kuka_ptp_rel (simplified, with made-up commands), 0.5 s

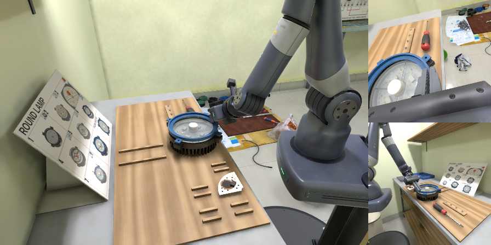R joints -15 28 128 -90 48 -31, 408 -80 96, 46 -65 -61, -82 -58 0, 4. Torso joints 501. Camera 384 696 545, 15 -84 -52, -99 -16 -2

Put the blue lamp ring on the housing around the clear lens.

PTP_REL {A1 -0.76, A2 0.69, A3 -0.57, A4 1.89, A5 0.83, A6 -0.07}
GRIP(0.2)
